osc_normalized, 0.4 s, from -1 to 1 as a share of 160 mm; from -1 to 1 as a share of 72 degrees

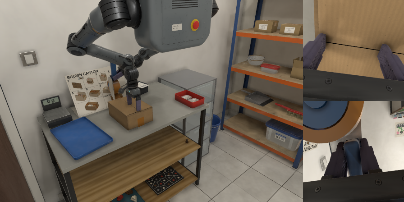R 505 103 244, -5 94 -34, -100 -7 -3, 26. L 271 81 117, 0 0 -100, 100 7 0, 94. Base. Camera -770 594 714, 76 -47 -44, -54 -84 -3

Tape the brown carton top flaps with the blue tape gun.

[-0.089, 0.003, -0.004, -0.007, 0.000, -0.001, 0.99, 0.000, 0.000, 0.000, 0.000, 0.000, 0.000, -1.00, 0.000, 0.000, 0.000]
